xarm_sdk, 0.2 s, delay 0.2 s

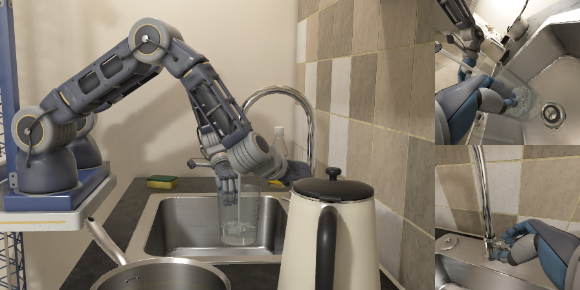R 824 -168 290, 15 76 -64, 99 -11 10, 24, tips 12 21 104, 18 58 105, 5 57 105, -10 59 102. L 659 -51 205, 8 -29 -95, -24 92 -31, 0, tips 14 -35 104, 18 -45 105, 5 -42 104, -11 -42 102. Camera 591 -1187 546, 4 99 -16, 100 -4 0
right.set_servo_cartesian([824.3, -168.2, 290.5, 171.1, -49.9, 90.6])
right.set_gripper_position(257)
right.move_thumb(12.2, 20.8, 104.5)
right.move_index(17.8, 58.1, 105.0)
right.move_middle(5.1, 57.4, 104.9)
right.move_ring(-10.4, 58.8, 102.4)
left.set_servo_cartesian([659.2, -50.6, 204.6, -162.2, 0.2, -165.2])
left.set_gripper_position(0)
left.move_thumb(13.5, -34.5, 104.0)
left.move_index(18.0, -45.4, 104.7)
left.move_middle(5.1, -42.4, 104.2)
left.move_ring(-10.6, -42.4, 102.0)

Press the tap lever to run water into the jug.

right.set_servo_cartesian([822.1, -167.1, 288.2, 171.9, -50.0, 90.1])
right.set_gripper_position(99)
right.move_thumb(12.4, 20.9, 104.5)
right.move_index(17.7, 57.9, 104.8)
right.move_middle(4.6, 44.3, 100.0)
right.move_ring(-10.4, 58.8, 102.5)
left.set_servo_cartesian([659.4, -50.3, 206.0, -161.8, 0.4, -165.2])
left.move_thumb(9.0, -63.7, 87.0)
left.move_index(16.0, -27.9, 95.8)
left.move_middle(4.4, -34.5, 99.9)
left.move_ring(-9.7, -37.1, 99.6)
